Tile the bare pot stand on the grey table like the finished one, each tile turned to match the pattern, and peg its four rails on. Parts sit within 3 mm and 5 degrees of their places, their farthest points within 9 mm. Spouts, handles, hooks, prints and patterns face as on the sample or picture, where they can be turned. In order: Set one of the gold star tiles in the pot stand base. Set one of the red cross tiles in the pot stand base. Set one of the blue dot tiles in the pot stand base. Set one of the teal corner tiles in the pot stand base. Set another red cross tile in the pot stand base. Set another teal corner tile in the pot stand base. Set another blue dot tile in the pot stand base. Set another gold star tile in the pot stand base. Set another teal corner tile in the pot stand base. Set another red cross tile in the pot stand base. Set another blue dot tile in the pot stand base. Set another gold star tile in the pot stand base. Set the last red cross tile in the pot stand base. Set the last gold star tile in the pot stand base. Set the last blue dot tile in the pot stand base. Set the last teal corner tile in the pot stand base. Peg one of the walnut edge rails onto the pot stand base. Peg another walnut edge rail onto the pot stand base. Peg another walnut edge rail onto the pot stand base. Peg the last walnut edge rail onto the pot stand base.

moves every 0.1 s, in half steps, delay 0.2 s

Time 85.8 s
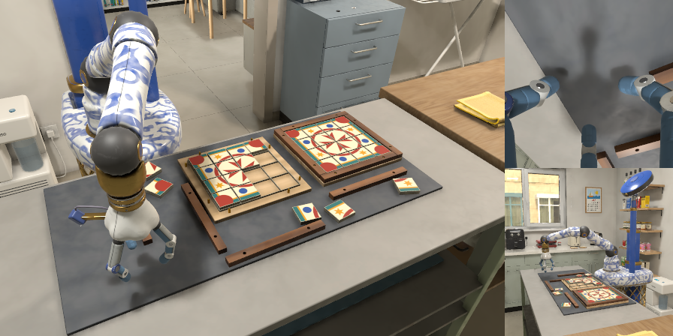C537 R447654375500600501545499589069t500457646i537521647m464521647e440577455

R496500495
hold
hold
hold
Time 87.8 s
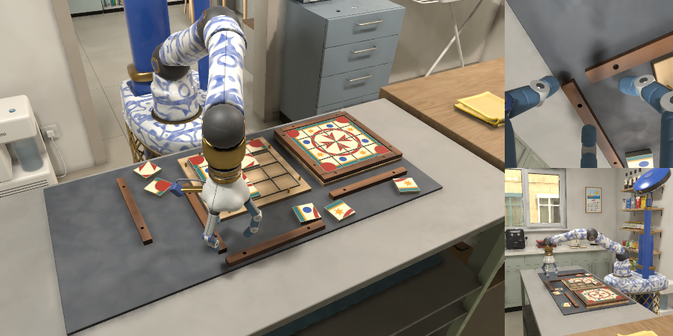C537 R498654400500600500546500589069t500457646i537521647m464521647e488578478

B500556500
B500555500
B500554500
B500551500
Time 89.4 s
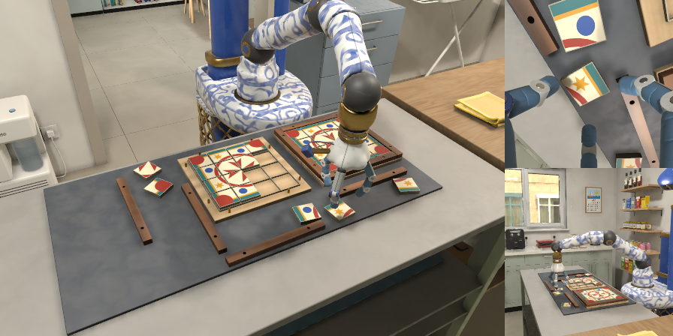C537 R554654428500600500546500589069t500457646i537521647m464521647e547578507

hold
hold
hold
R502532499
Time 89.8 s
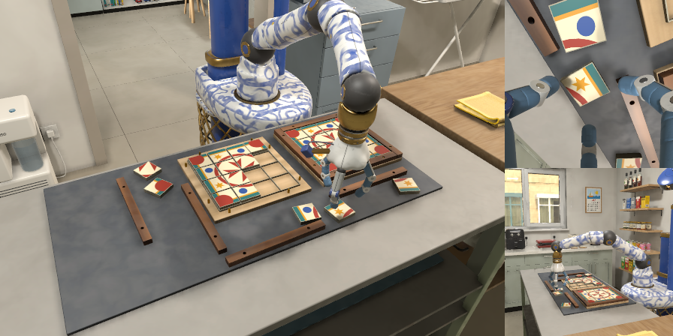C537 R554654428500600500546500589069t500457646i537521647m464521647e547578507

R504560499500498500500
R503554497
R500532500t500502500i498498500m503498500
R498516501t500508500i493496500m507496500
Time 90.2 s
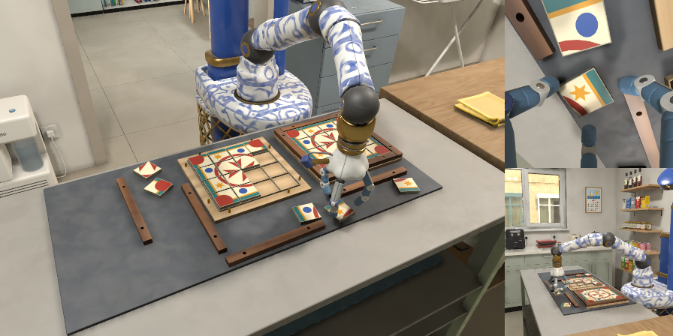C537 R554663427500600500546500589069t500457646i537521647m464521647e548581506

R500510500t500512500i490494500m511494500
Rt500512500i490494500m511494500
Rt500498500i490494500m499500500
Ri490494500
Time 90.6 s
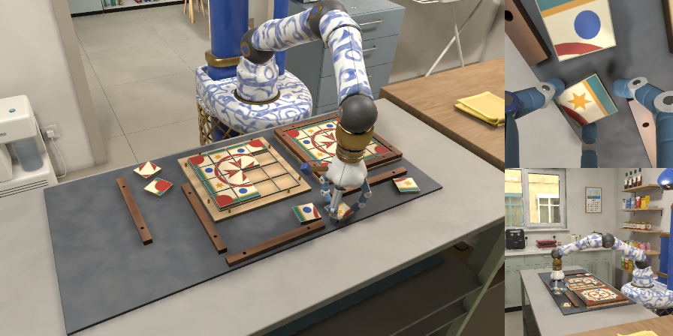C537 R554665427500600500546500589053t500464647i527515647m469520648e548581505

Rt500504499i499500499m504496498
Rt500510498i498499498m510493497
Rt500512498i495497497m513492497
Rt500510498i493496497
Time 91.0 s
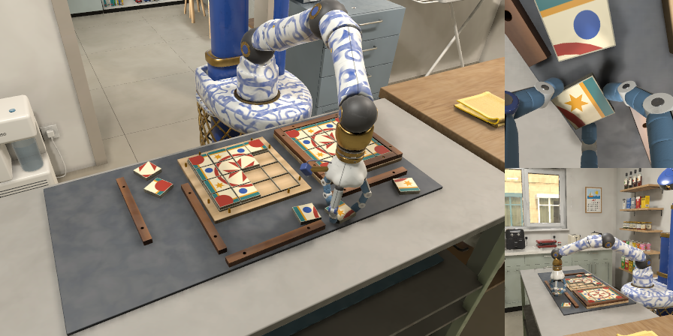C537 R554665427500600500546500589051t500464647i524514646m470520647e548582505

Rm510491497
Rm510490497
hold
R500496500t500508498i495498498m509491497
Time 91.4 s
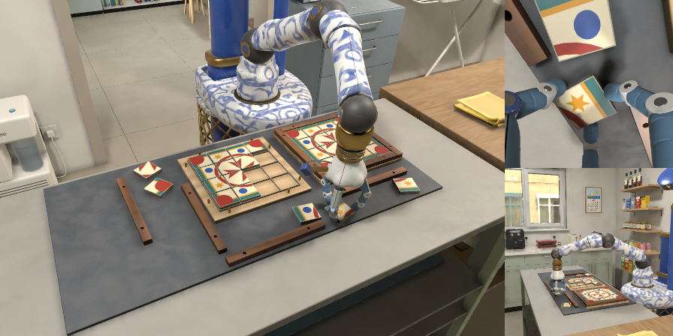C537 R554665427500600500546500589049t500464647i523513646m470520647e548582505

R500476500i496499499
R498456504500502500500t500507498i497499499m508491497
R485450520500518500500
R469454538503536500500i496498499m507492498e505460532
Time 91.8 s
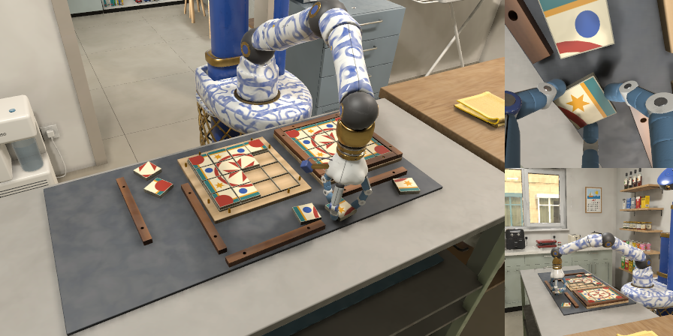C537 R554661428500600500546500589050t500464647i523513646m470520647e548579506

R451470557505556503500i496499499
R441488571507570505500t500507499
R436496577508576507500i497499499
R435498578508578509500t500506499e511470542
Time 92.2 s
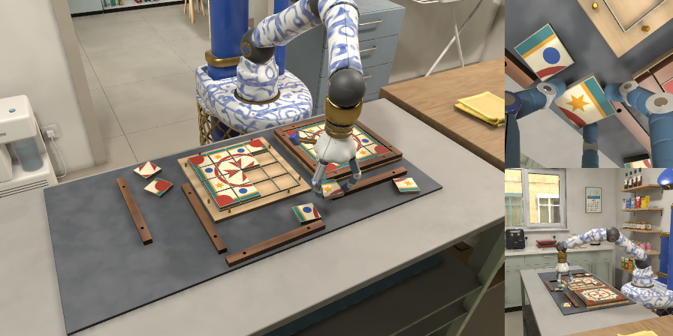C537 R542654441499600504581499558050t500464647i523514646m470520647e548569515

R435498578506578511500e513476541
R435498578506578511500e510478538
R433500580506578511500e509484534
R436500577506576513500e511488530
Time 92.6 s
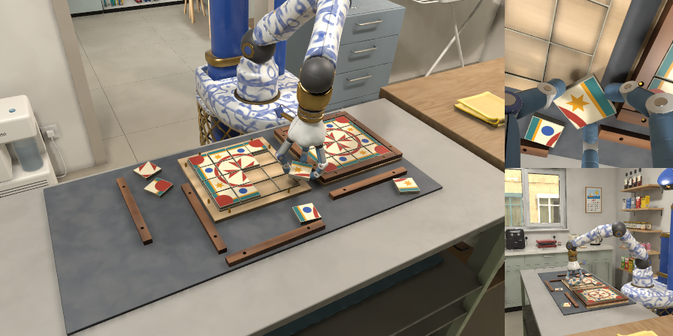C537 R528654458496600509600504503050t500464647i523514646m470520647e550563525

R443500572506570513500e513492526
R448502563504562512500e512496518
R459506548503546510500e512502511
R472508533502532509500e511506504
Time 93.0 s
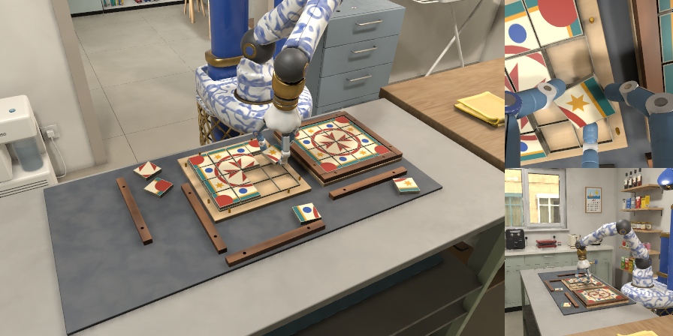C537 R517654472494599514591511459050t500464647i523514646m470520647e552560531

R485506517501516504500e507506499
R495502504501504502500e503504497
hold
hold
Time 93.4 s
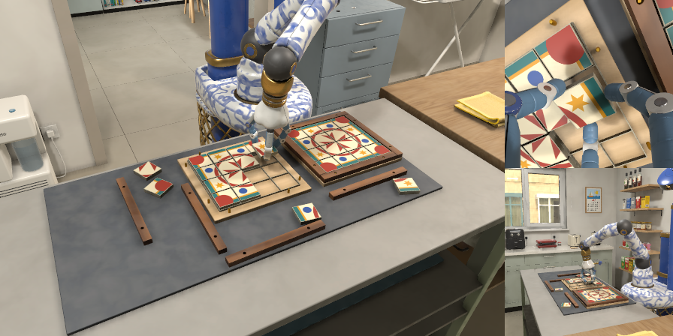C537 R513656476493599516583515446050t500464647i523514646m470520647e553561531

R503508500501500504500
R504518499501500507500
R504520499
R500518500t500505499i498499500m506495499
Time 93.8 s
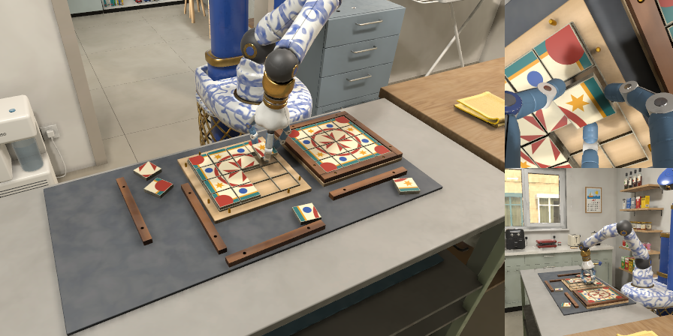C537 R513658476490598516583518446050t500464647i523514646m470520647e555563531

R497514500t500502500i499500500m502498500
R500510500t500499500i501500500m499500500
Rt500498500i501501500m499500500
R500500500t500498500i502501500m499500500
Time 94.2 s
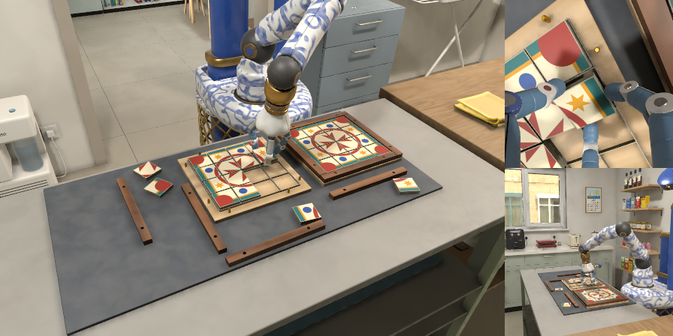C537 R513661476490598516583518446052t500463647i523514646m469521648e556564529

Rt500498500i502501500m498501500
Rt500494499i510506500m495502499
Rt500495499i511506500
Rt500497499m497500499
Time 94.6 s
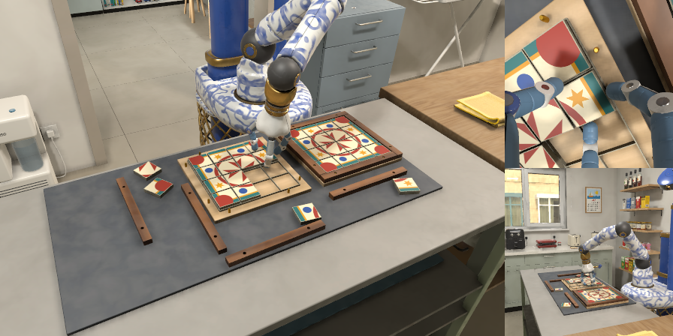C537 R513661476490598516583518446062t500458647i529517646m465522647e556564529

Ri505503500
Rt500501500
R500496500
R500478500i501500500
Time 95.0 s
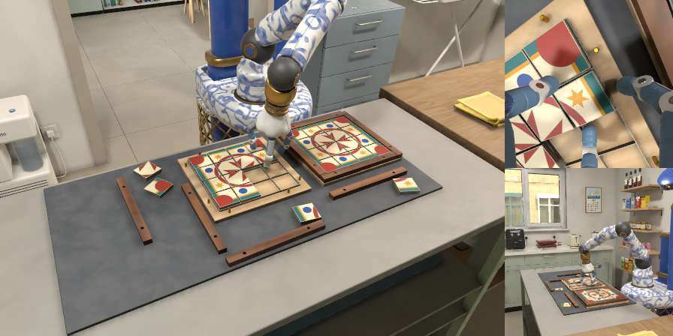C537 R513661476490598516583518446069t500457646i536521646m464522647e556564529

R494462499
R471470495497506500500e488490502
R440486492494514499500e481498479
R407496487493520501500e465500459
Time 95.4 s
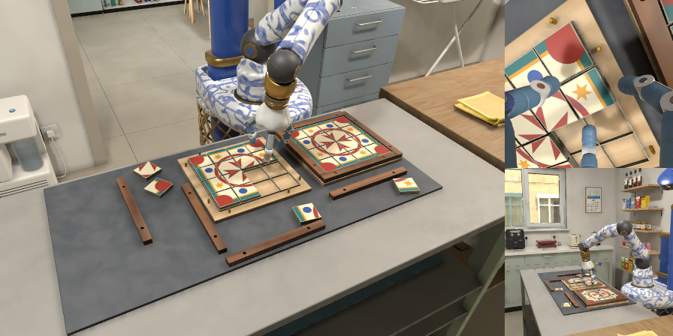C537 R511655476490598515582517445069t500458646i537521646m464522647e554562531

R384498483492526499500e449502446
R372498482490528498500e438506439
R372498482490528500500e433510439
R372498482490528500500e428514440
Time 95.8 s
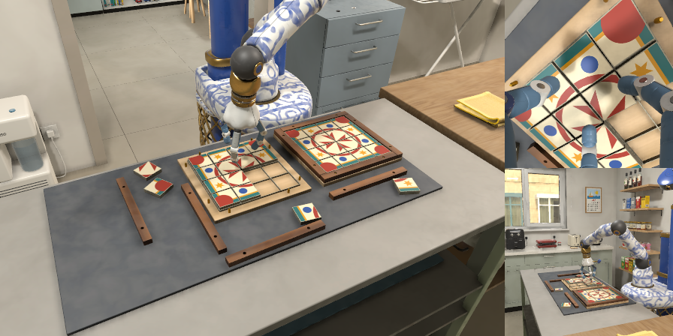C537 R484655471494599510568511428069t500458646i537521646m464522647e543562519

R372500482492528499500e421518443
R372500482490528498500e413524447
R375500482490528498500e411528451
R384502483492526499500e413528459
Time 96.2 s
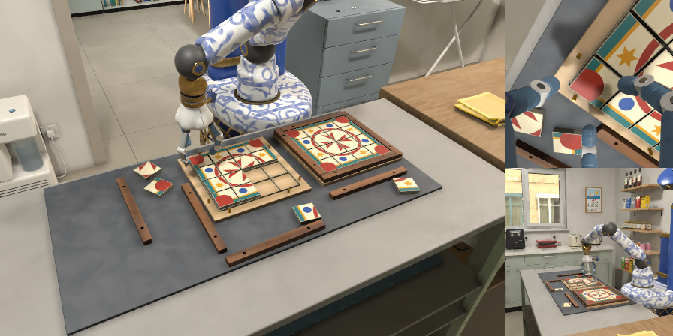C537 R456655467498600505551505414069t500458646i537521646m464522647e525567506

R398506485492522499500e420528467
R423510488493516498500
R450512492494512499500
R476508496
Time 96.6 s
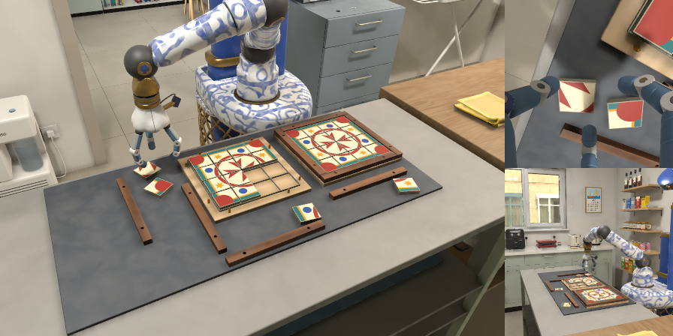C537 R436656464500600501538500407069t500458646i537521646m464522647e507573498

R493502498
hold
hold
R500512497
R499522493
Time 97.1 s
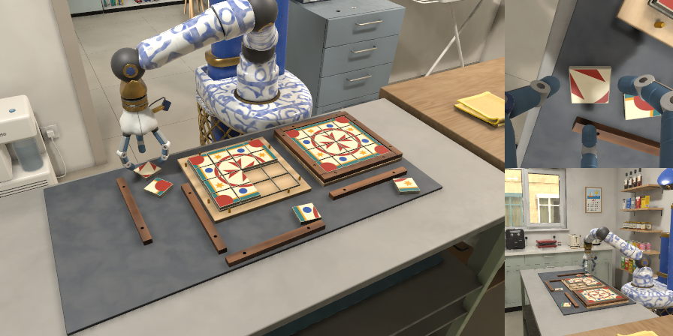C537 R434657463500600500536500407069t500458646i537521646m464522647e504574498

R501524494
R500520500
R498520501
R500522500t500503500i498499500m502498500
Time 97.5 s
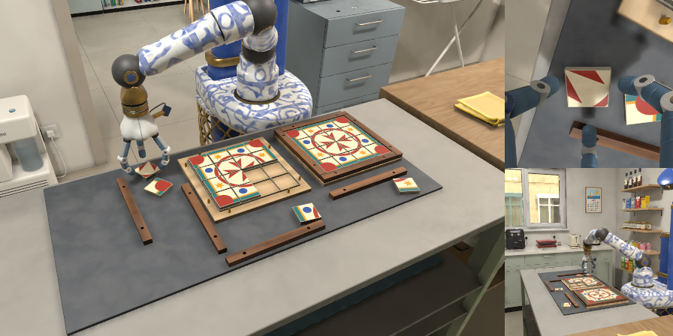C537 R434662462500600499536500407069t500458646i537521646m464522647e504576496

R500516500t500508500i493496500m507495500
R500508500t500512500i490494500m510494500
Rt500512500i490494500m511494500
Rt500498500i501500500m511494500
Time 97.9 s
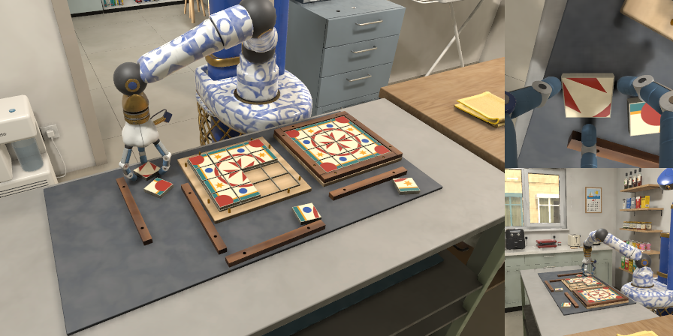C537 R434665462500600499536500407058t500464647i532519647m469518647e503577496

Rm511494500
Rt500506498i495496498m502499498
Rt500512497i489493497m502499497
Rt500512498i488493497m504497497
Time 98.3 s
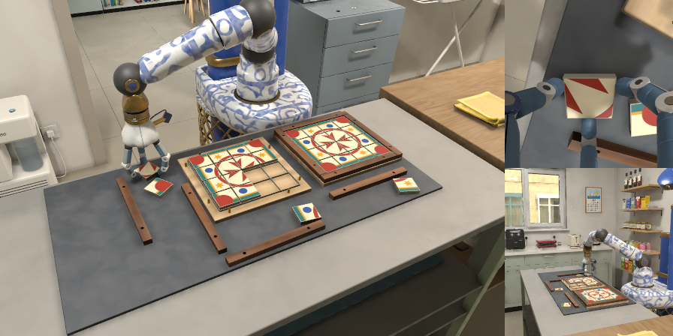C537 R434666462500600499536500407051t500463647i533519647m479513647e503577496

R500500500t500509498i490492497m506496497
Ri491491497
hold
Rm506497498
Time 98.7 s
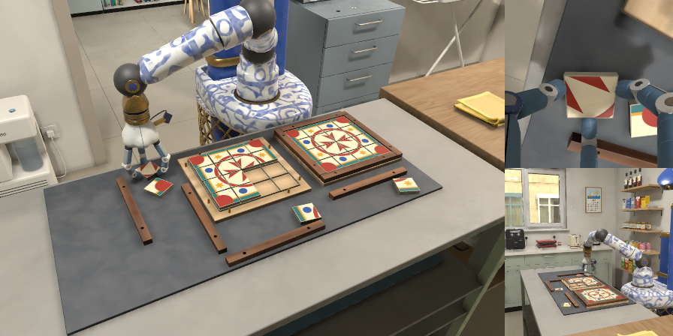C537 R434666462500600499536500407049t500466647i531521646m478513645e503577496

R500496500i492491498m504498499
R500476500t500507498m503499499e507498502
R506456501500498500500i493492498
R529450497501488502500i493492498
R556456496500476503500t500506499
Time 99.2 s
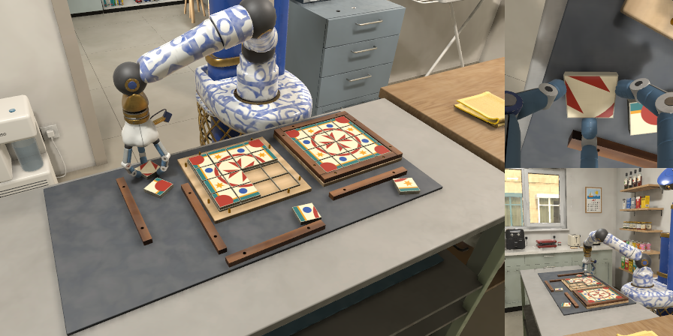C537 R434662462500600499537500407049t500466647i531521647m478514645e505576497

R587474494499462506500i494492498
R608490490499452508500m502499500e585460542
R615498489499448508500i493493498e586466546
R616500491499448508500e579470550
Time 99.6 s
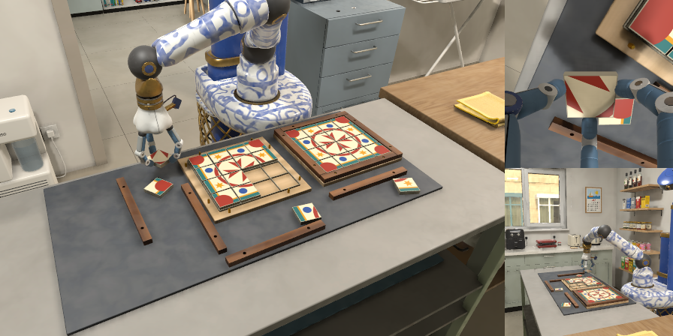C537 R448655461496600498556501417050t500465647i532520647m478514645e519567504

R616500491502448509500e571472553
R618500490502448509500e564478554
R618500490502448509500e561484553
R615500489503450510500
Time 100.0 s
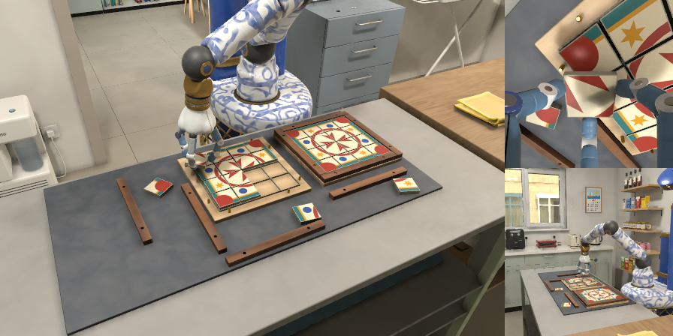C537 R474655459490599495584506446050t500465647i532520647m478514646e535561516

R606500491503454510500
R593502491503460507500
R572506493504468505500
R547510495503478503500
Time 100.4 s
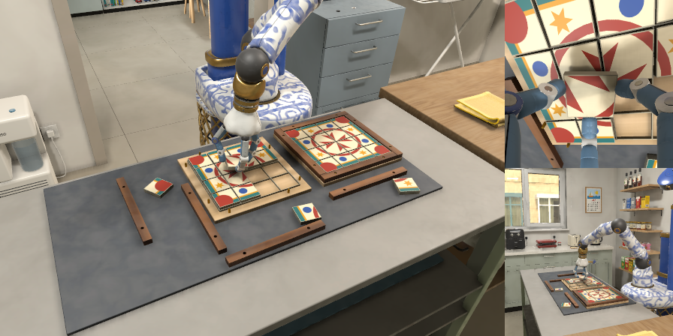C537 R501655457484598492598514484050t500465647i532520647m478514646e546559526

R522506498501490502500e514506504
R507502499
hold
hold
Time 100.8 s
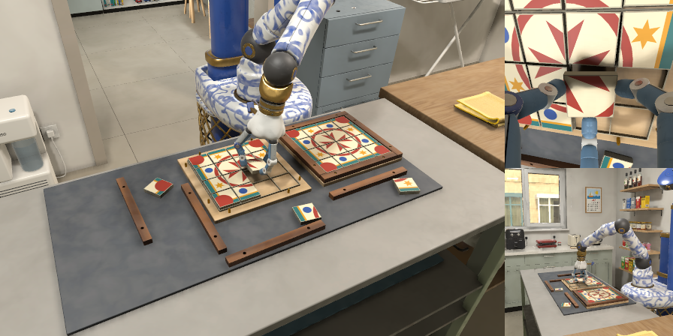C537 R507657457483598492598516494050t500465647i532520647m478514646e549560528

R496504498502500499500
R496512495503500497500
R497518497
R499518498t500505499i495495499
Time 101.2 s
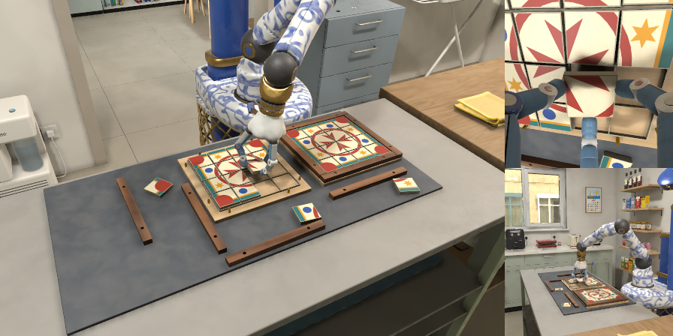C537 R507657456484598492599516494050t500465647i532520647m478514646e548560526

R500512500t500502500i498498500m501500500
R500508500t500499500i501500500m499500500
Rt500499500i501500500m499501500
Rt500498500i502501500m498501500
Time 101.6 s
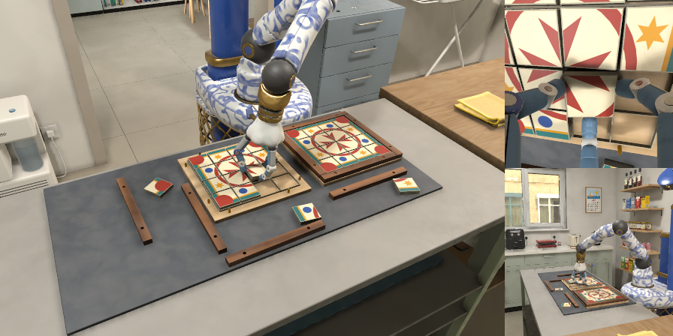C537 R507661456484599493599515494051t500465647i532521647m478514646e548562525

Rt500498500m497502500
Rt500494499i505502499m490505500
Ri506502499m488506500
Ri503500499
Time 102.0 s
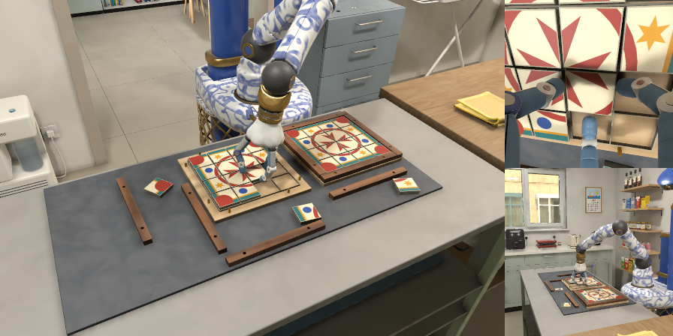C537 R507661456484599493599515494056t500462647i534522647m475515646e548562525

Ri500499500
hold
R500496500m499501500
R500480500
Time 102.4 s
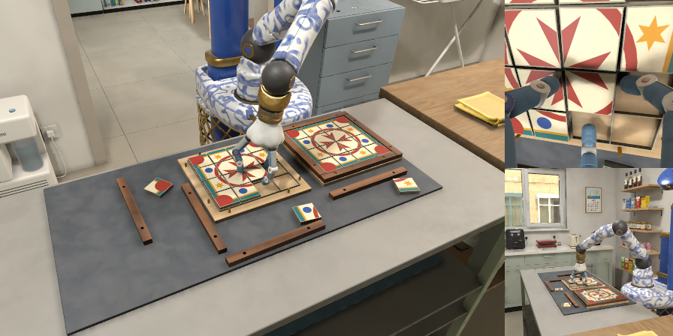C537 R507661456484599493599515494069t500458646i538522646m464521646e548562525

R506462501
R530468499502504499500
R559484493500506497500e527510514
R594496489499510496500
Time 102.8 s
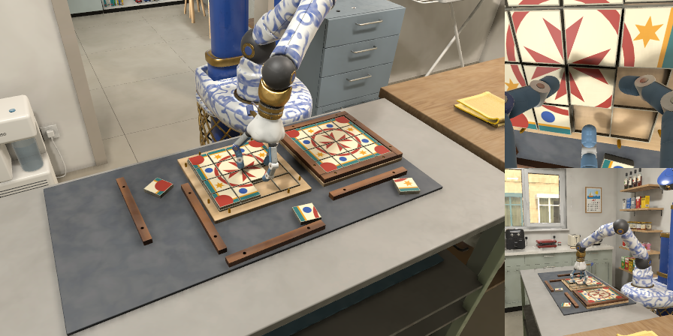C537 R508656456485599493599515493069t500457646i537522646m464521646e549560528

R616500488501514494500
R625500489502514493500
R626502488501514492500e542530510
R628502487501514492500e541534506
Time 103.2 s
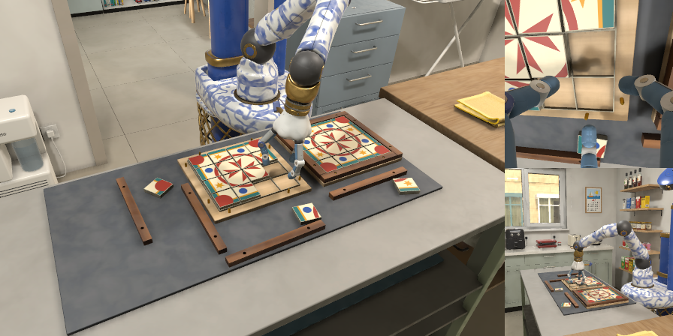C537 R533655454488599495598511484069t500457646i537522646m464521646e557564531

R628500487501514492500e534534501
R626500488501514492500e530534496
R626500488501514492500e527536491
R627502485501514492500e524542486
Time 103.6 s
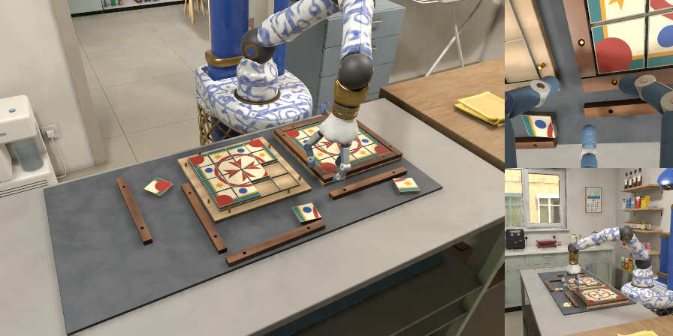C537 R561655452492600497596507473069t500457646i537522646m464521646e566572532

R625502486501514492500e522546480
R616506488501512492500e516546475
R602512490501512492500e510546471
R578514491502508493500e506540475
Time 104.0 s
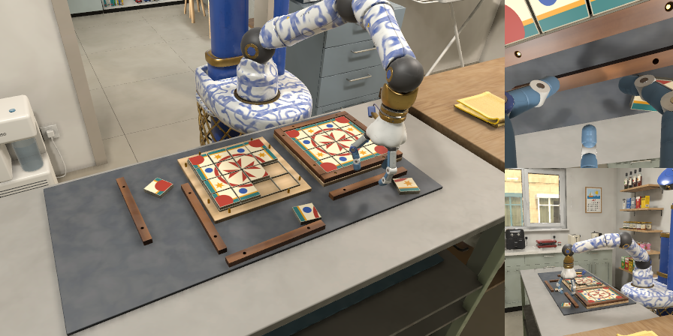C537 R589655450496600499593503463069t500457646i537522646m464521646e571582528

R551512493501506494500
R525508496
hold
hold
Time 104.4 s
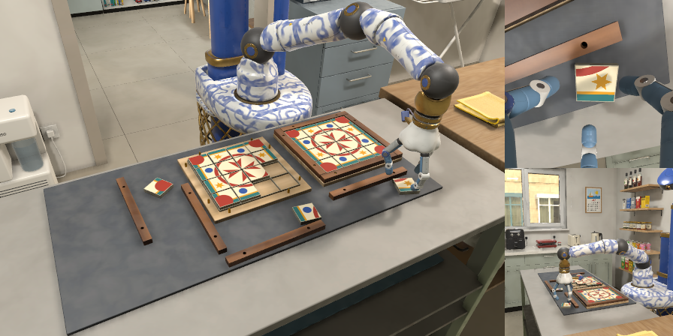C537 R601658449499600500591501459069t500457646i537522646m464521646e572589524

hold
hold
hold
R501508504
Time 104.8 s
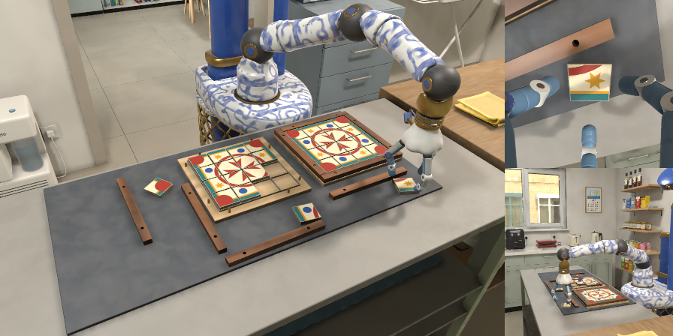C537 R601658449500600500591500459069t500457646i537522646m464521646e572589524

R501518507500502500500
R501520507
R500518503
R500518500
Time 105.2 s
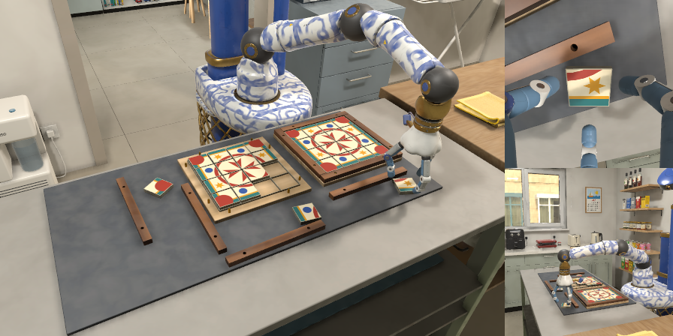C537 R601662450500600500591500458069t500457646i537522646m464521646e573589525

R500520500t500503500i498498500m502498500
R500516500t500508500i493496500m507496500
R500510500t500512500i490494500m510494500
R500504500t500512500i490494500m510494500
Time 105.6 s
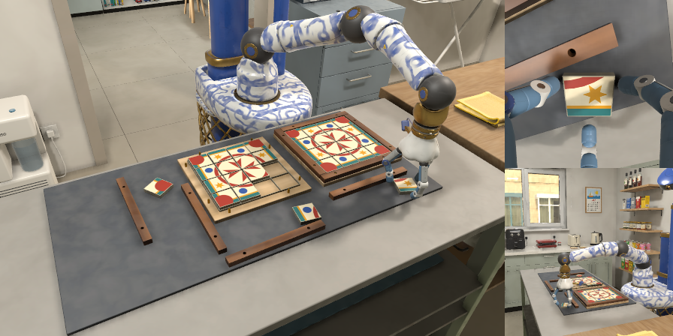C537 R601665450500600500591500458060t500462647i533520647m468519646e573591525

Rt500498500i501500500m510494500
Rm510494500
Rt500505498i496496498m501499499
Rt500511498i490494498m504498498
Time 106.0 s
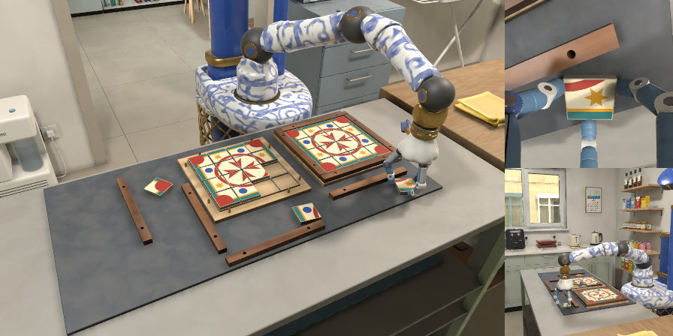C537 R601666449500600500591500458053t500462647i533520647m478513647e573591525

Rt500512498i488493497m504498497
Rm506496497
Rt500508498i491491497
hold
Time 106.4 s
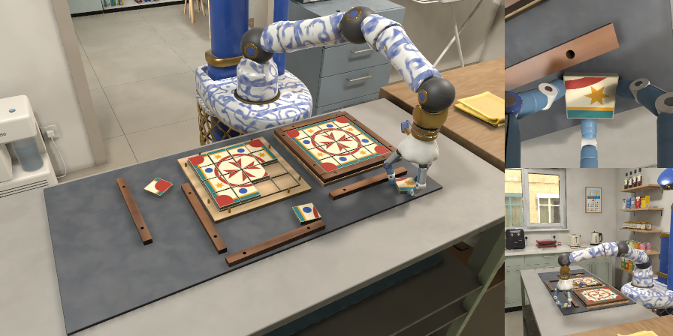C537 R601666450500600500591500458049t500466647i531521647m478513646e573591525

Rm506497498
R500496500m504499499
R500476500t500507498i492492498m503499499
R494456499i493492498
R472450500498496501500t500506499
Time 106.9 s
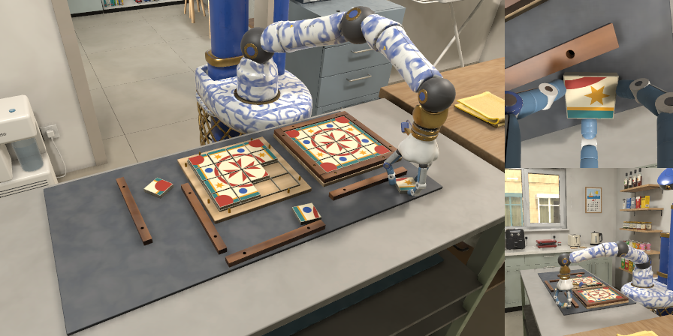C537 R601664450500600500591500458050t500466647i531521647m478514646e573590525

R442456498500492503500e490466516
R412472496498490504500i493493498
R391490495498488507500m502499499
R383496495498486507500
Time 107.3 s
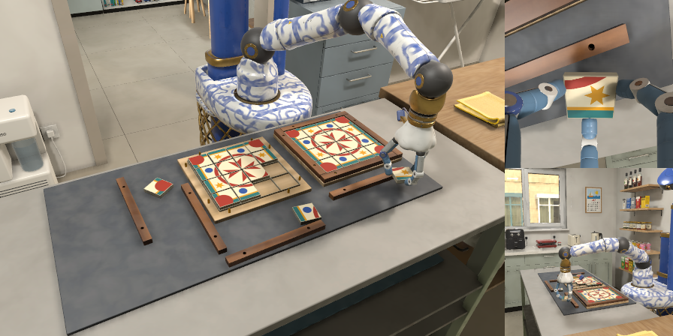C537 R590655449498600499593501462050t500465647i531520647m478514646e570582528

R380498494498484507500i494493498e480468504
R380498494499484508500
R380498494499486508500
R380500494498486510500
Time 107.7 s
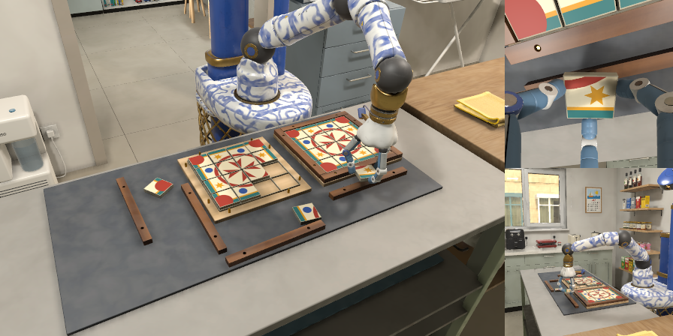C537 R567655448495600497596504472050t500465647i532520647m477514646e565574529

R380500494498486510500e473480489
R381498496499486508500e472484484
R383500495499486508500e466486481
R390500494498486507500e465486479
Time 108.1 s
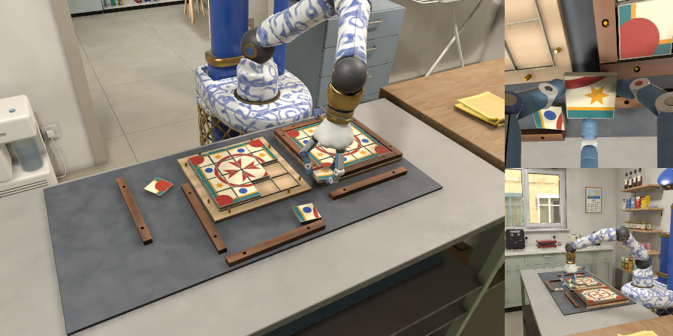C537 R540655446490599494598509482050t500465647i532520647m478514645e558569526

R404500495498488507500e471490480
R426504498499492506500
R452508498501496504500
R476506499500498503500
